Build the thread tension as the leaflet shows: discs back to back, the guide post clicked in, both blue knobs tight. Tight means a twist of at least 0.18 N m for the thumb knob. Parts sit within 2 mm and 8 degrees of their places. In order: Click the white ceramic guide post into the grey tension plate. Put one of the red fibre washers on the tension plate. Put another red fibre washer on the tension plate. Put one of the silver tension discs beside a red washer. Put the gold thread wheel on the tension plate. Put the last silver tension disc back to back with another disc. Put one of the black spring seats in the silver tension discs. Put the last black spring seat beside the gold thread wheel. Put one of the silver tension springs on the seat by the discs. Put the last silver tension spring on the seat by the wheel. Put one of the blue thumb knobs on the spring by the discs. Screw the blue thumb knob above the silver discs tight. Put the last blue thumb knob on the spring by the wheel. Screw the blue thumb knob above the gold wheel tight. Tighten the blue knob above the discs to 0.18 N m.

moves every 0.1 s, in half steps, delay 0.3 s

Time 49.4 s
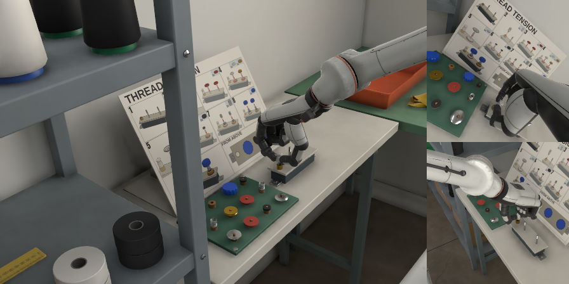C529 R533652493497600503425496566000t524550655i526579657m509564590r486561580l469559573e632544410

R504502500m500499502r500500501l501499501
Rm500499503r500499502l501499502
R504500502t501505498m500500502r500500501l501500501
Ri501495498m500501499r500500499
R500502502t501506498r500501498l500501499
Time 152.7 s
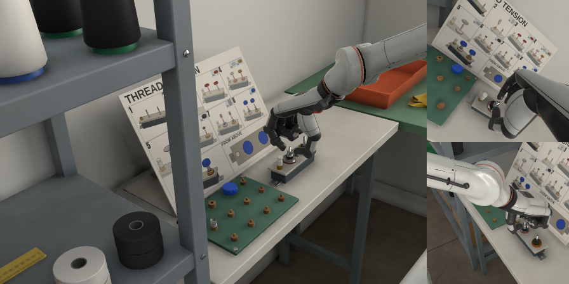C529 R542651501497600502425496566011t525543655i525590657m509562605r486558593l470555584e631544410

R459488453498474498500
R450496443498468500500
R444500438498464500500
R442504434498464500500
R442506436498466500500
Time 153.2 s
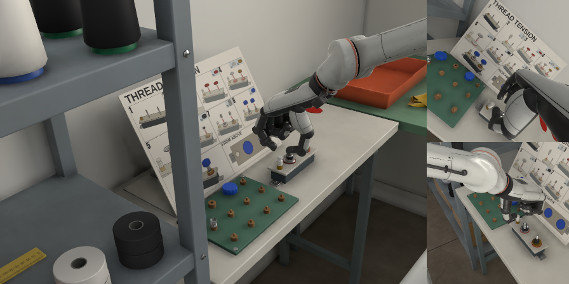C529 R534646493498600502415497553011t525543655i525590657m509562605r486557594l470555584e633544409

R444508436498466502500
R442508434498464502500
R442508434496464502500
R442508434496464500500
R444508436498464500500
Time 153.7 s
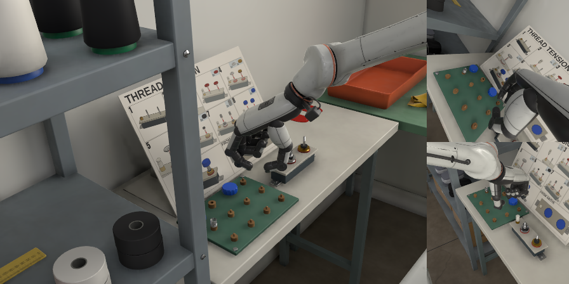C529 R518648475499600502402499522011t525544655i525590657m509562605r486557594l470555584e629544414

R442508436498464502500
R444510436496466502500
R448512440496468502500
R453516447496470502500
R463516457498476502500
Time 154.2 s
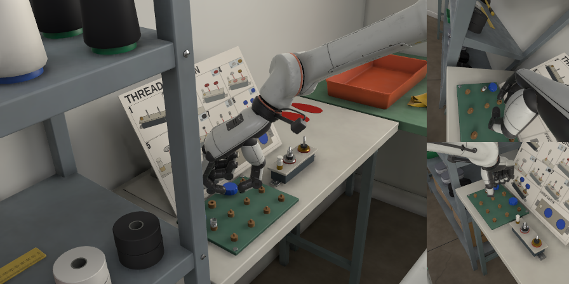C529 R502650457500600502401501488011t525544655i525590657m509562605r486557594l470555584e619544420

R478516472498486502500
R491516487
R498510498
hold
hold
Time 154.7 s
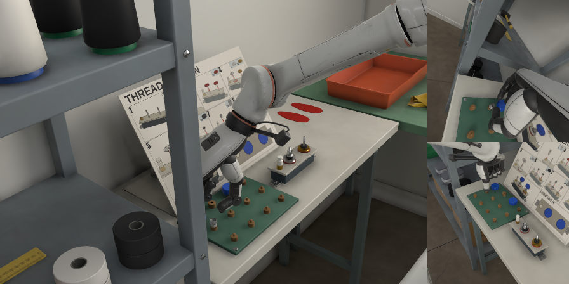C529 R492655446501600501406501467011t525544655i525590657m509562605r486557594l470555584e608546424

hold
R502508498
R504516498
R504518500
R502516500
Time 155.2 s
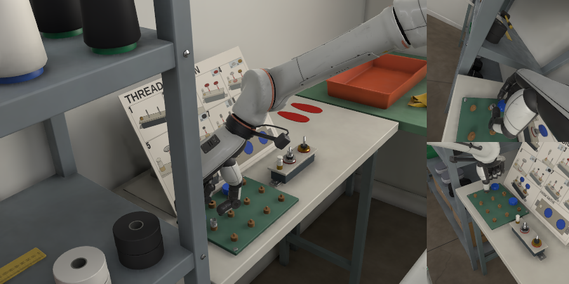C529 R492656446500600500405500467011t525544655i525590657m509562605r486557594l470555584e607546424

R502514500
R502510500
R502504500
R502500500
hold
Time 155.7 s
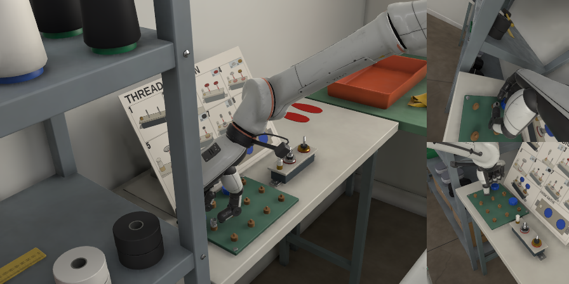C529 R492660446500600500405500467011t525544655i525590657m509562605r486557594l470555584e605547425

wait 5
Rt500505500i501495500
hold
Ri501495500
Rt500503500i500495500
Ri500495500
Rt500503500i500495500
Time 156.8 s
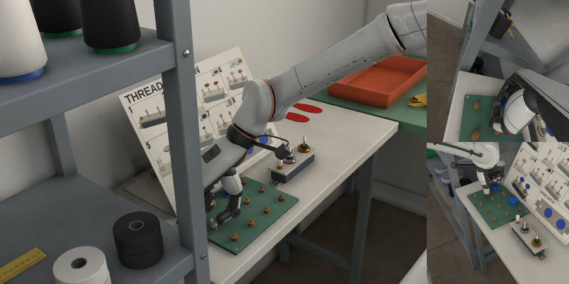C529 R492661446500600500405500467005t525547655i526586657m509562605r486557594l470555584e605547425

Rt500500499i500499499
Rt500502498i501497498m500500498r500500497l500501498
Rt500505496i501494496m500500495r500500496l501500496
Rt501506497r500500496l501501496
Rt501507498i501493497m500500495r500500496l501501496
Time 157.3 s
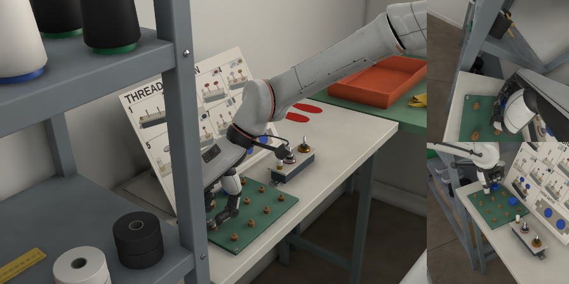C529 R492661446500600500405500467001t525549655i526582657m509562605r486557594l470555584e605547425

Rm500500496r500500496l501501496
Rm500500496r500501496
Rm500500496r500501496l500501497
Rm500500496r500501496l500501497
R502494500m500500496r500501496l500501497
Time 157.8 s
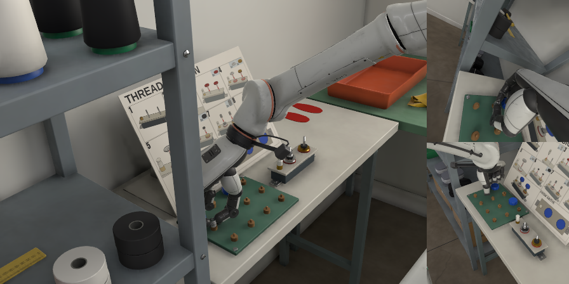C529 R492661446500600500405500467000t525550654i526580656m509562599r486557588l470557579e605547425

R504490500m500500496r500501496l500501497
R502482500
R502478500m500502498r499502498l500501499
R506476502500502500500
R511472511500504500500
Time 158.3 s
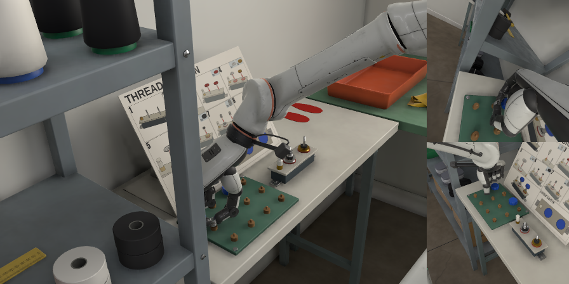C529 R492660446500600500405500467000t525550654i526580656m509562592r486558582l469558574e606547425

R521472523500510500500
R534472536500518500500
R549474551500524500500
R558478562500528500500
R564480570500530500500
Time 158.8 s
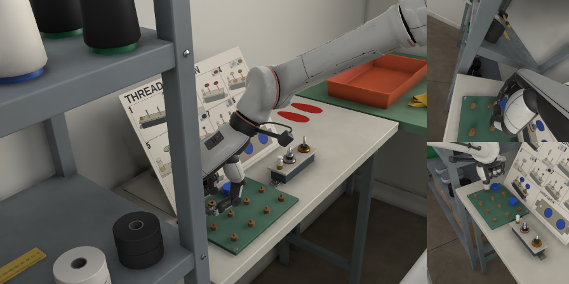C529 R493654447500600500405500470000t525551654i526580656m509564590r486560580l469559572e610546423

R567484575502532500500
R567486575502534500500
R569486577502534500500
R569486579502534498500
R569488577502534498500
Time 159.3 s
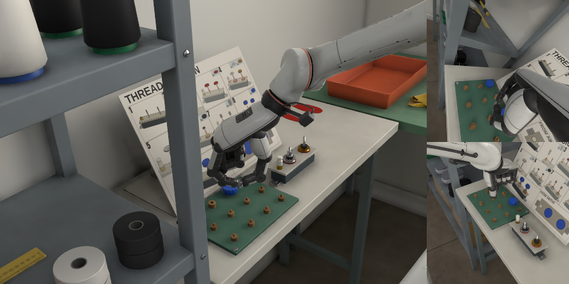C529 R509648465498600500400498498000t525551654i526580656m509564590r486560580l469559572e623544418

R571488579502534498500
R569488577502534498500
R569488577502534498500
R569488577502532498500
R565490574502532498500
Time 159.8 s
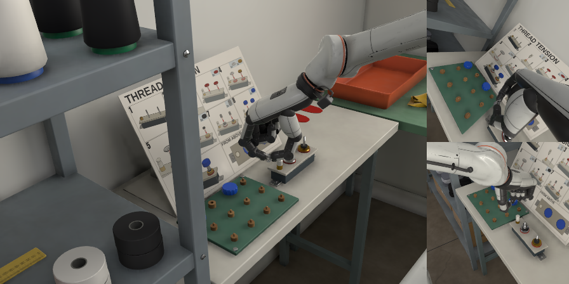C529 R528645486497600500405497530000t525551654i526580656m509564590r486560580l469559572e630544412

R560492568502530498500
R554496562504526498500
R545500551504522498500
R532508534502514496500
R517514519502506496500
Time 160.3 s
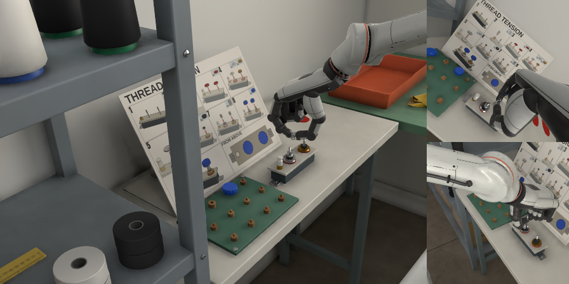C529 R545642506496600501418496557000t525551654i526580656m509564590r486560580l469559572e631544409

R505512508
hold
hold
hold
R502500500
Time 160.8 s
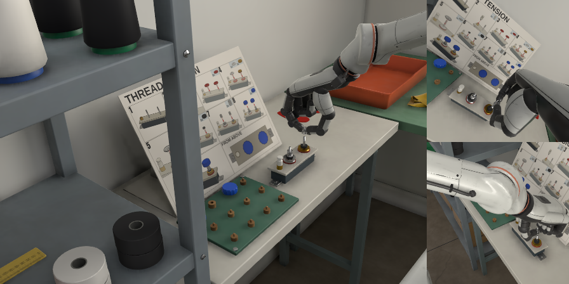C529 R553644514497600502425496566000t525551654i526580656m509564590r486560580l469559572e629544410

R502502500
R504504502
R504506504
R504506502
R502506500
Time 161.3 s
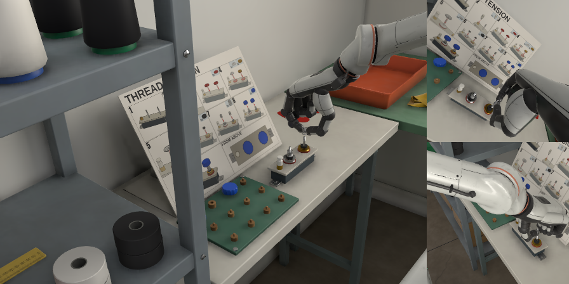C529 R553644514497600503425496566000t525551654i526580656m509564590r486560580l469559572e629544410

R500504500
R500504500
R500506500
R502508500
hold
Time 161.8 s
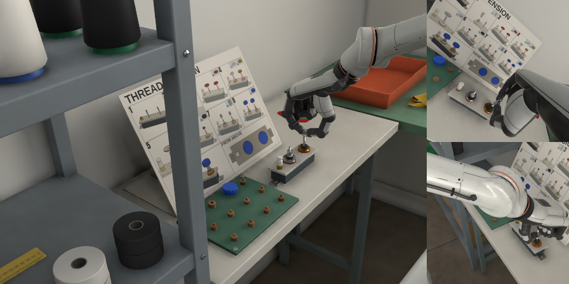C529 R553646515497600503425496566000t525551654i526580656m509564590r486560580l469559572e629544411

hold
hold
R500506498
R500514498
R500516500
R502514500
